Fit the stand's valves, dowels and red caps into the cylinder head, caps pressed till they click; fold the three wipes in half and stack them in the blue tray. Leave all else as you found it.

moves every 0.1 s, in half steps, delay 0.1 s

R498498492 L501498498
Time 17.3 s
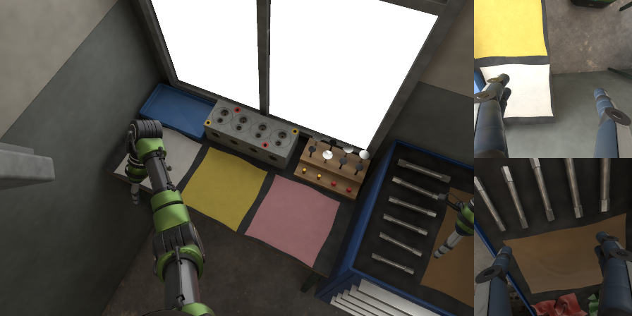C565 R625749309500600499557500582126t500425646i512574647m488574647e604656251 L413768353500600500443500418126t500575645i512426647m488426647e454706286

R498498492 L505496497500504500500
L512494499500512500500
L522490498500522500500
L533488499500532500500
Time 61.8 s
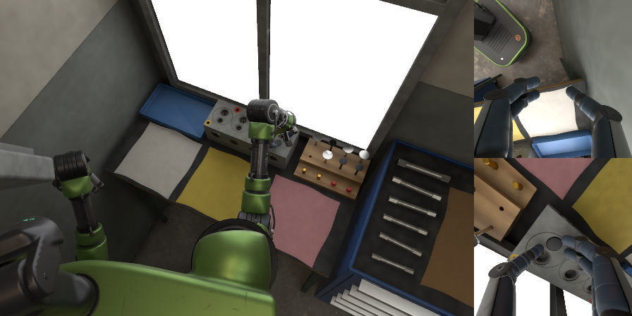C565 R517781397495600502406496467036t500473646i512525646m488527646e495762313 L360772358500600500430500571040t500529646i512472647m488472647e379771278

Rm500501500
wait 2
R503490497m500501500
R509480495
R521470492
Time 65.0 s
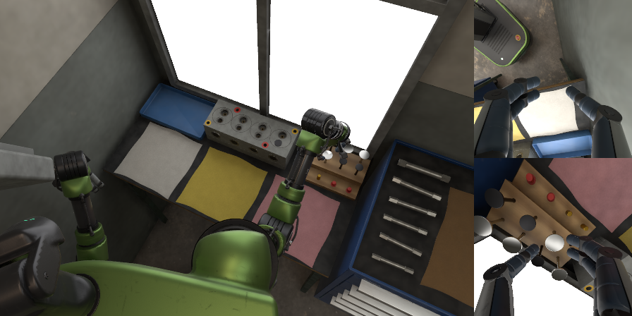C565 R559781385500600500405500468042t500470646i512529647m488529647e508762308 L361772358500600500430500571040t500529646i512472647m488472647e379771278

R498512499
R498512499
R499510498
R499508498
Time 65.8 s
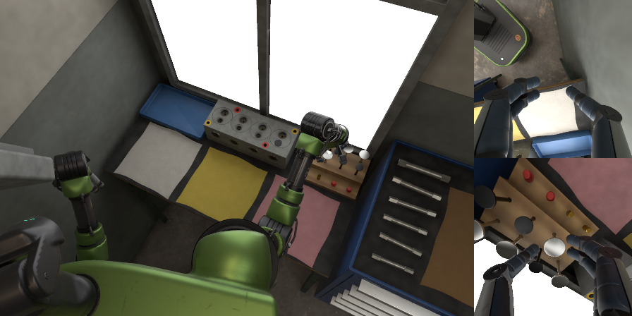C565 R558785385500600500405500468042t500470646i512529647m488529647e507763307 L361772358500600500430500571040t500529646i512472647m488472647e379771278

Rt500504500i500495500m500496500
Rt500505500i500494500m500495500
Rt500505500i500494500m500495500
Rt500505500i500494500m500495500
Rt500505500i500494500m500495500
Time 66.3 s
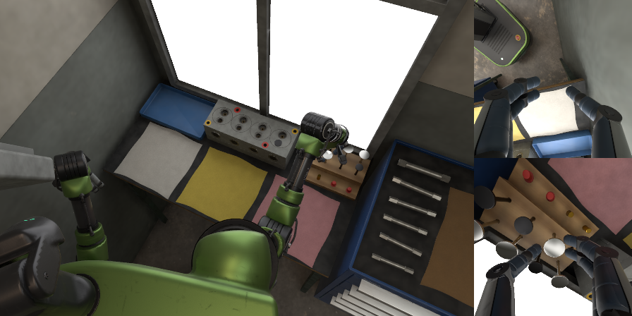C565 R558785385500600500405500468032t500475646i512523647m488524647e507763307 L361772358500600500430500571040t500529646i512472647m488472647e379771278

Rt500505500i500494500m500495500
Rt500503499i500497499m500498499
Rt500508497i500494497m500495498
Rt500514495i500490496m500490497
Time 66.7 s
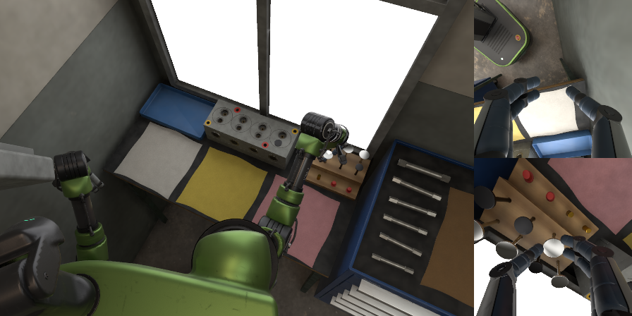C565 R558785384500600500405500468028t500477646i512520647m488522647e507763307 L361772358500600500430500571040t500529646i512472647m488472647e379771278

Rt500515494i500488496m500489497
Rm500488496
Rt500514495
Ri500488496
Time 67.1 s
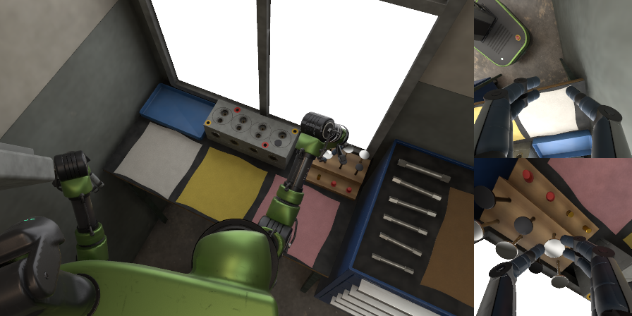C565 R558785385500600500405500468025t500479645i512520646m488522646e507763307 L361772358500600500430500571040t500529646i512472647m488472647e379771278

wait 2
R499492498
R499484498
R499472498
R499466498
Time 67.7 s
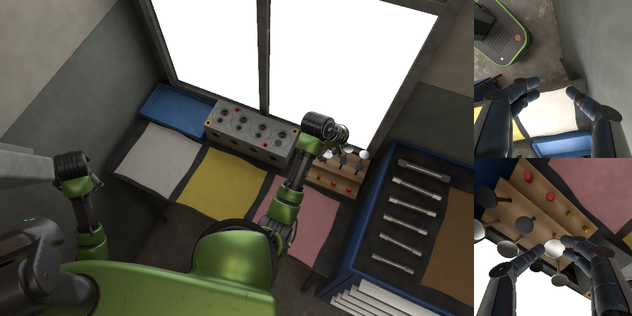C565 R558783384500600500405500468025t500479645i512520646m488522646e508763308 L361772358500600500430500571040t500529646i512472647m488472647e379771278

R499460498
R499460498
R499456498
R499452498
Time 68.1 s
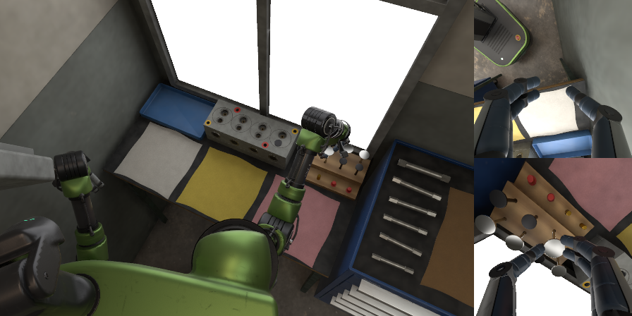C565 R559777384500600500405500468025t500479645i512520646m488522646e509762310 L361772358500600500430500571040t500529646i512472647m488472647e379771278

R498442499
R498434499
R496428499
R494426502
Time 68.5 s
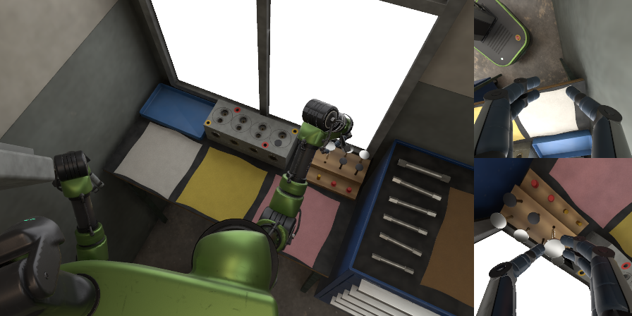C565 R558766385500600500405500468025t500479645i512520646m488522646e511759314 L361772358500600500430500571040t500529646i512472647m488472647e379771278

R480436510
R462450519
R438472531501500502500
R420486540
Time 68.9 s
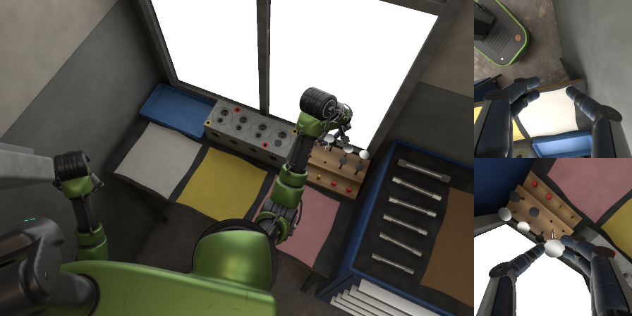C565 R553757388500600500405500468025t500479645i512520646m488522646e511756320 L361772358500600500430500571040t500529646i512472647m488472647e379771278

R409496545
R405498548
R405498548
R407498548
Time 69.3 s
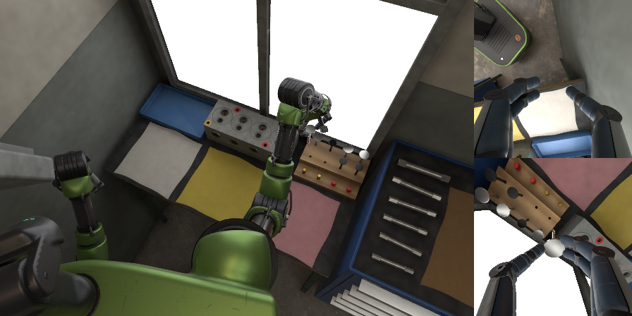C565 R537757396500600500405500468025t500479645i512520646m488522646e504754325 L361772358500600500430500571040t500529646i512472647m488472647e379771278

R414498544
R424500539
R440498531502498501500
R456498520
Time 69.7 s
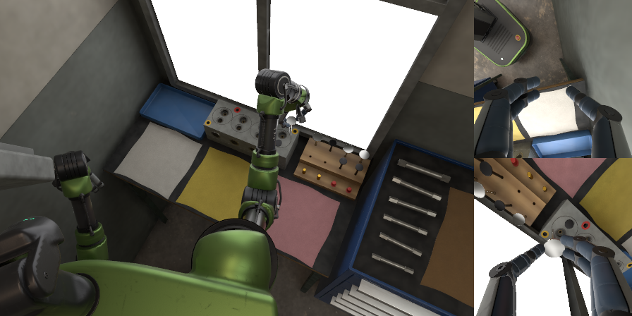C565 R524757404500600500405500467025t500479645i512520646m488522646e498752329 L360772358500600500430500571040t500529646i512472647m488472647e379771278

R476498511
hold
R498498499
hold
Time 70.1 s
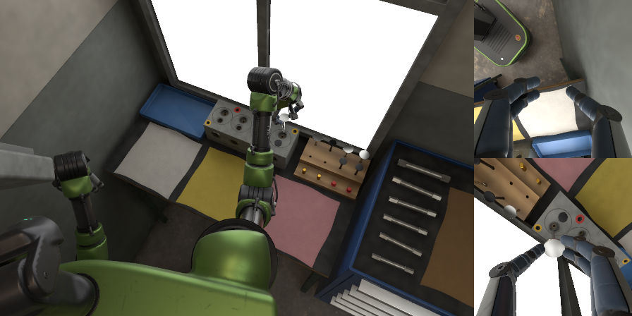C565 R521757406499600501406500467025t500479645i512520646m488522646e497751329 L361772358500600500430500571040t500529646i512472647m488472647e379771278

hold
R498506494
R498514492501502502500t500513496m500487496
R498520492
R500520494
R499522496501500502500
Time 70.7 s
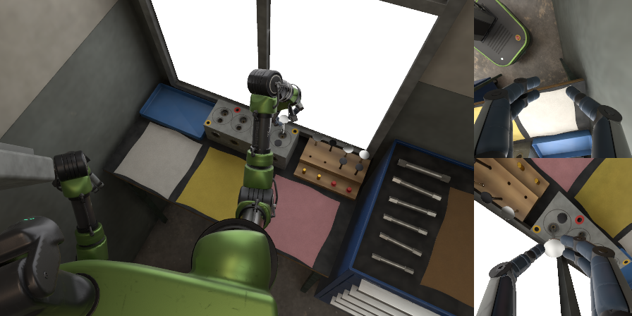C565 R521760405499600501405499468025t500479645i512520646m488522646e497753328 L361772358500600500430500571040t500529646i512472647m488472647e379771278

R499520498
R499514498
R499506498500500500500
hold
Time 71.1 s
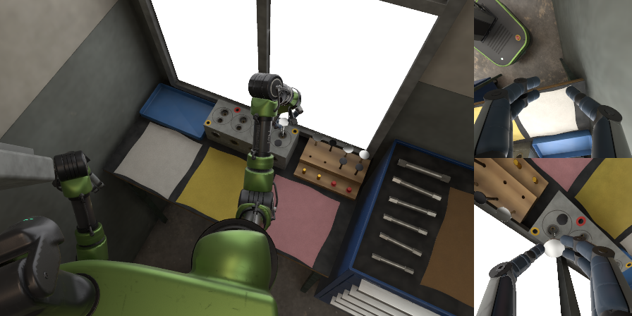C565 R521763405498600501405498468025t500479645i512520646m488522646e497754326 L361772358500600500430500571040t500529646i512472647m488472647e379771278

hold
hold
R499500498
R499504498
R501506498
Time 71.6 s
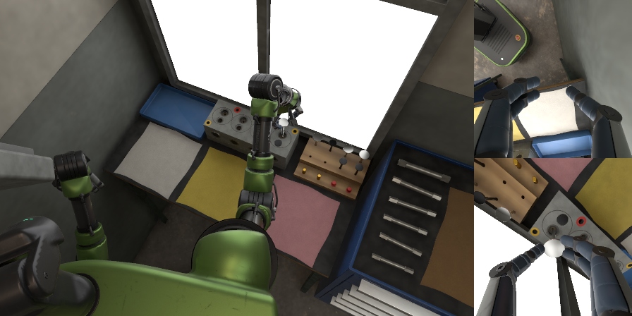C565 R521764405498600501405498468025t500479645i512520646m488522646e497754326 L361772358500600500430500571040t500529646i512472647m488472647e379771278

R501508496
R499508496
R499510498
R499510498
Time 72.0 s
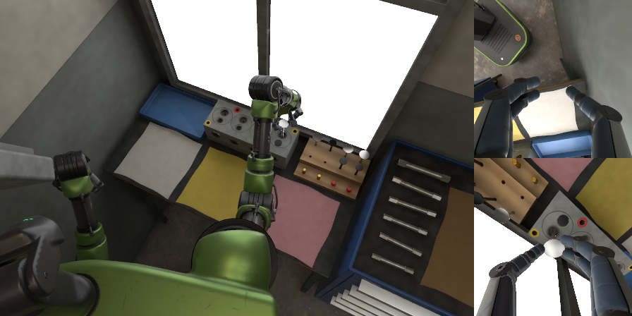C565 R521765405498600501405498468025t500479645i512520646m488522646e496755325 L361772358500600500430500571040t500529646i512472647m488472647e379771278

R499510498
R499498498
hold
hold
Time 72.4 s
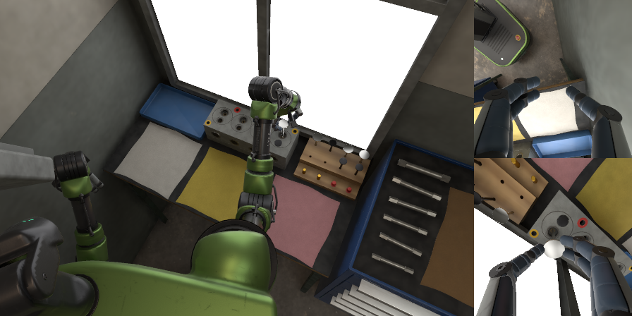C565 R521766405498600501405498468025t500479645i512519646m488521646e496755325 L360772358500600500430500571040t500529646i512472647m488472647e379771278

hold
hold
hold
R499496498
R499494498
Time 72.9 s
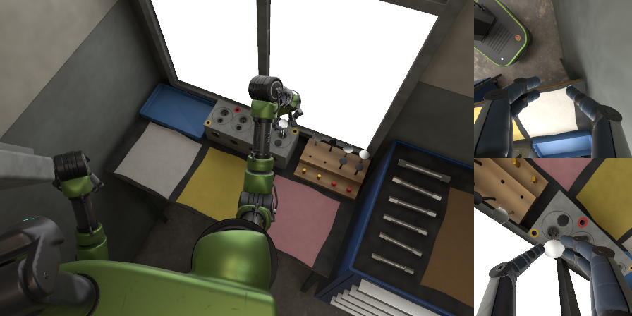C565 R521765405498600501405498468025t500479645i512519646m488521646e496755325 L360772358500600500430500571040t500529646i512472647m488472647e379771278

R500492500
hold
hold
hold
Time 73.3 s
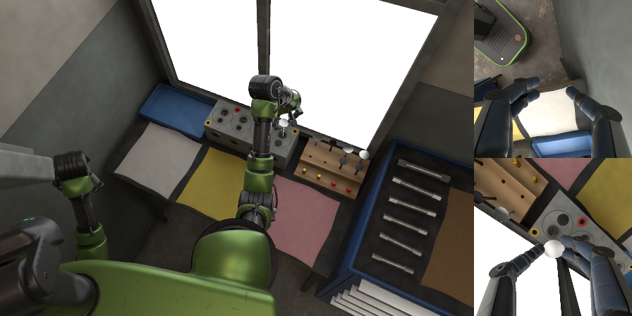C565 R521765405498600501405498468025t500479645i512519646m488521646e497754326 L361772358500600500430500571040t500529646i512472647m488472647e379771278

hold
R499500498
R499504498
R499508498
R499510498
R502510499
R502508499501498502500
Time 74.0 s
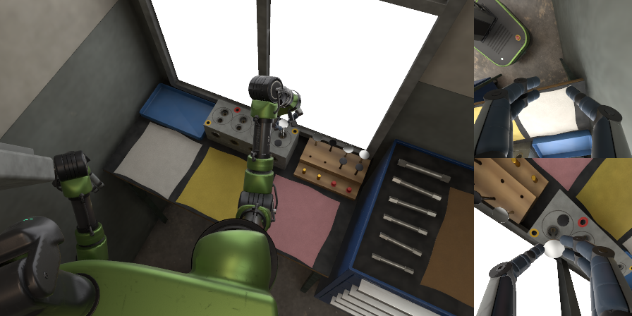C565 R521766405498600501405498468025t500479645i512519646m488521646e496755325 L361772358500600500430500571040t500529646i512472647m488472647e379771278

R501510498
R499510498
R499512496
R499512498
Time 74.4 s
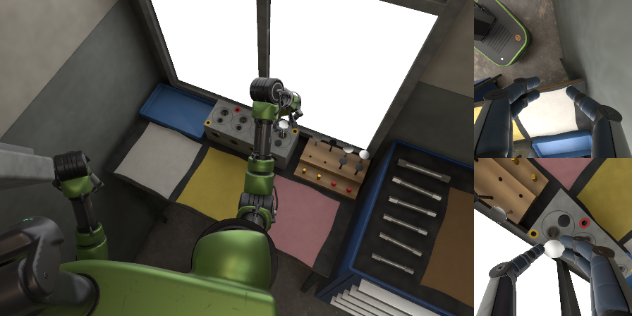C565 R521768405497600501406497467025t500479645i512519646m488521646e497755324 L361772358500600500430500571040t500529646i512472647m488472647e379771278

R499512496
R499512498
R499512498
R499514498
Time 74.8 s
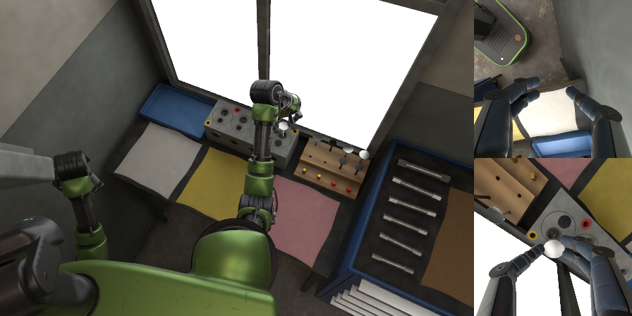C565 R521771405497600501406498467025t500479645i512519646m488521646e497756323 L361772358500600500430500571040t500529646i512472647m488472647e379771278

R499514496
R499512496
R499512498
R499512498
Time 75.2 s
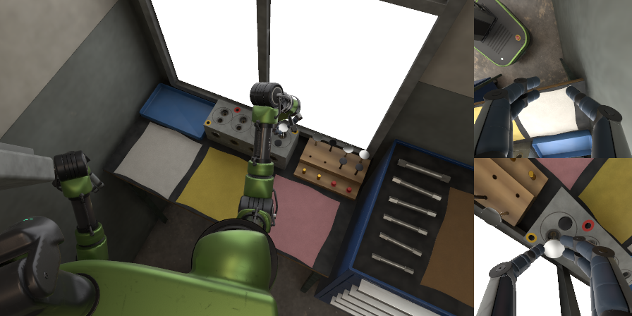C565 R521773405497600501406497467025t500479645i512519646m488521646e496757322 L361772358500600500430500571040t500529646i512472647m488472647e379771278

R499512498t500513496i500489497m500486495
R499512498
R499512498
R499512496
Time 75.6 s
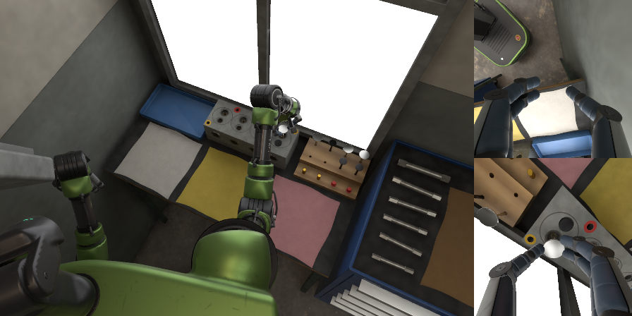C565 R521776405497600501406497467025t500478645i512519646m488521646e496757321 L361772358500600500430500571040t500529646i512472647m488472647e379771278

R499512496
R499512496
R499512498
R499512498
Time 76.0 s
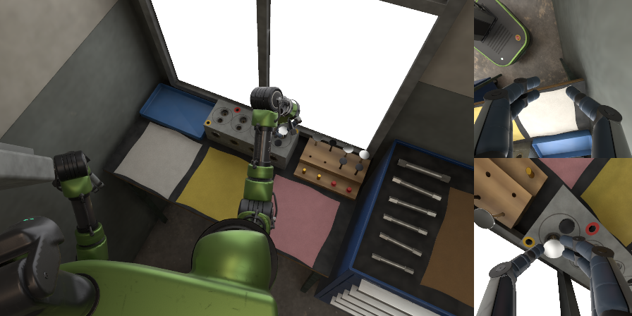C565 R521778405497600501406497467025t500478645i512519646m488521646e496758320 L361772358500600500430500571040t500529646i512472647m488472647e379771278

R499512498
R499514498
R499510498
hold
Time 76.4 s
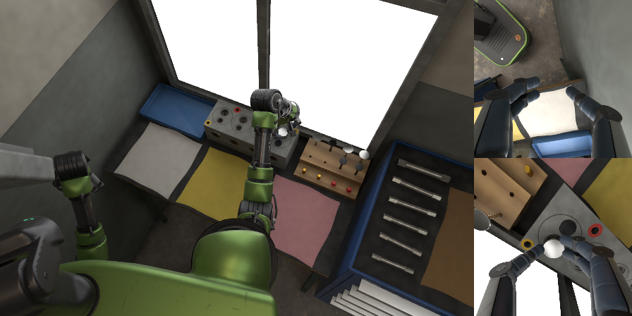C565 R521781405497600501406497467025t500478645i512519646m488521646e496759319 L361772358500600500430500571040t500529646i512472647m488472647e379771278

R501500498
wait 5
R501498498
hold
hold
Rt500507498i500495499m500493498
Rt500499500i500499500m500499500
Rt500498500i500501500m500501500
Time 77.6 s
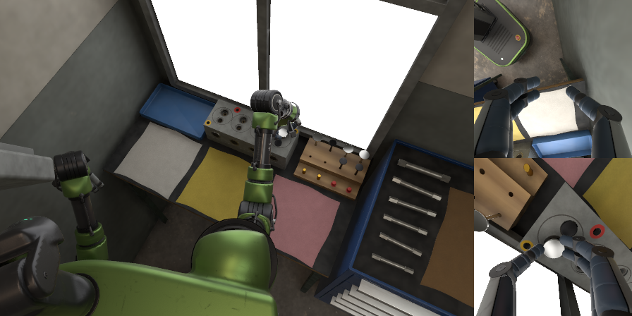C565 R521782405497600501406497467026t500478645i512519647m488522646e496759319 L360772358500600500430500571040t500529646i512472647m488472647e379771278

Rt500497500i500503500m500502500
Rt500497500i500504500m500503500
Rt500494500i500509500m500507500
Rm500505500
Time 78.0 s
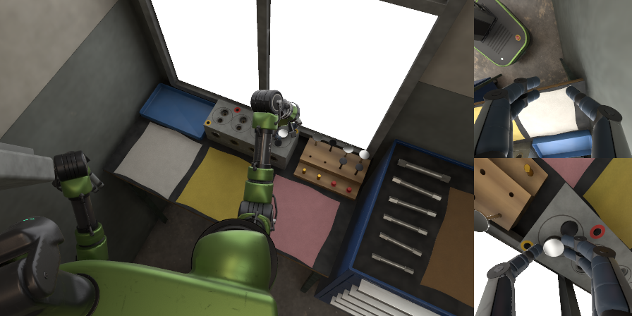C565 R521782405497600501406498467032t500474645i512523647m488525646e496759319 L361772358500600500430500571040t500529646i512472647m488472647e379771278

hold
Rm500501500
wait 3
R503490497
R508480498
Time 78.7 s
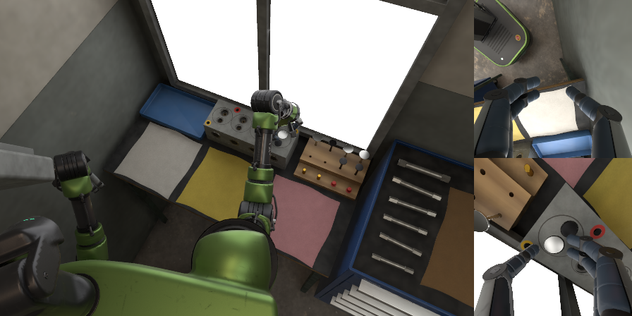C565 R521782405497600501406497467042t500470645i512529647m488529646e496759319 L361772358500600500430500571040t500529646i512472647m488472647e379771278

R518470497
R530468496500502500500
R548472495499512498500
R564480493499522496500
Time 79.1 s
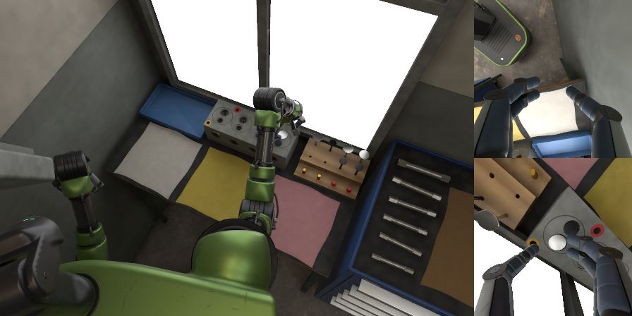C565 R525777405497600501405498467042t500470645i512529647m488529646e498757321 L360772358500600500430500571040t500529646i512472647m488472647e379771278

R580488491499530496500
R591494490499532496500
R591498492499534496500
R585504492497532497500
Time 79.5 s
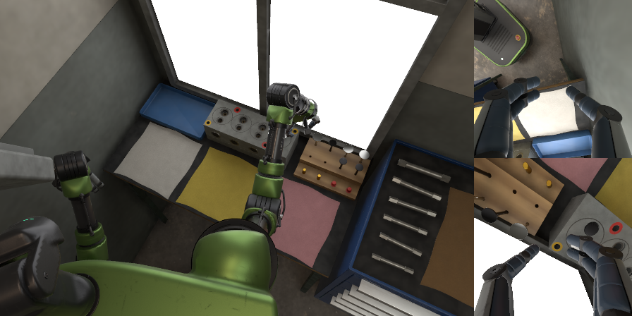C565 R538775403499600501401499484042t500470645i512529647m488529646e504755324 L361772358500600500430500571040t500529646i512472647m488472647e379771278

R567506494499524498500
R550508493499512498500
R532508496
R517508495
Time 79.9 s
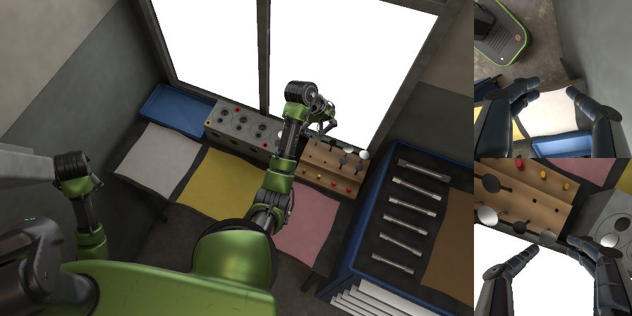C565 R550777402500600500400500497042t500470645i512529647m488529646e508753325 L361772358500600500430500571040t500529646i512472647m488472647e379771278

R508504498
hold
hold
hold
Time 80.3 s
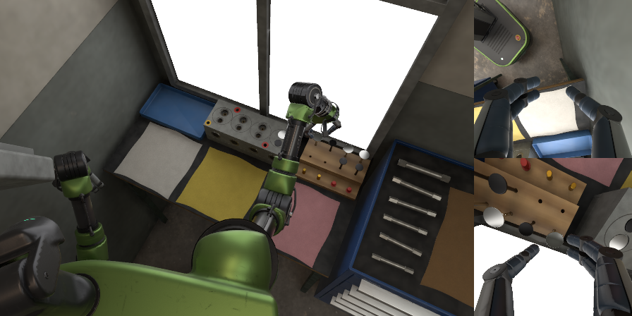C565 R552778402501600500400501497042t500470645i512529647m488529646e508753325 L361772358500600500430500571040t500529646i512472647m488472647e379771278

hold
hold
hold
R497498497
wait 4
R499502498
R499506498
R499510498
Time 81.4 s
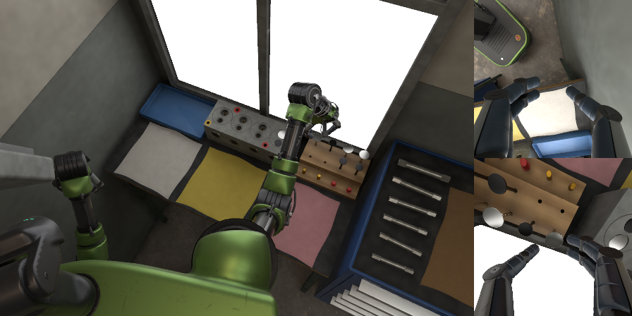C565 R551778402501600500400501497042t500470645i512529647m488529646e508753325 L361772358500600500430500571040t500529646i512472647m488472647e379771278

R499512498
R499512498
R499512498
R499512498
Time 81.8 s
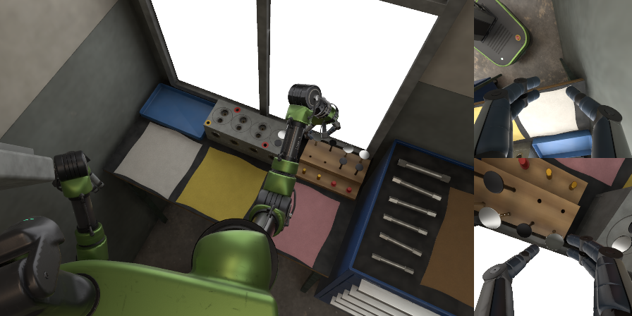C565 R551780402500600500400500497042t500470645i512529647m488529646e508753324 L361772358500600500430500571040t500529646i512472647m488472647e379771278

R499512498
R499512498501500502500
R499512498
R499512498
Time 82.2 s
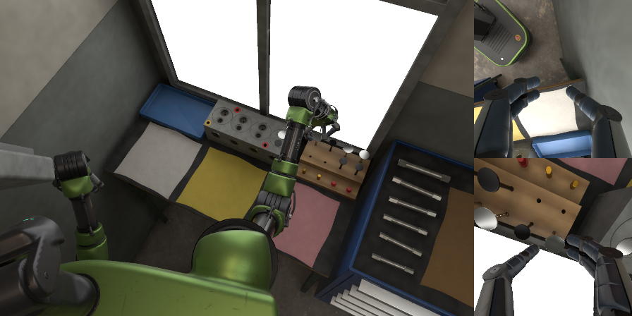C565 R552783402500600500400500497042t500470645i512529647m488529646e508754324 L361772358500600500430500571040t500529646i512472647m488472647e379771278

R499510498
R499506496
hold
hold
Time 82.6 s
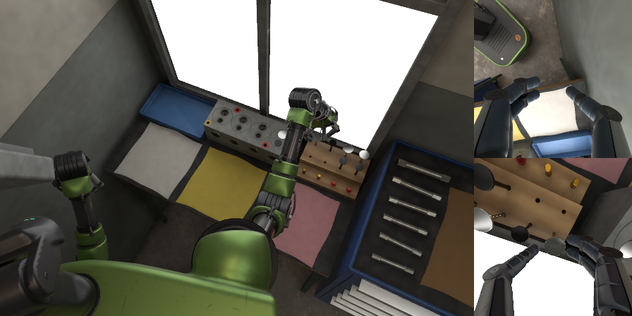C565 R552785402500600500400500497042t500470645i512529647m488529646e508754323 L361772358500600500430500571040t500529646i512472647m488472647e379771278

R499498498
hold
hold
Rt500505500i500494500m500495500
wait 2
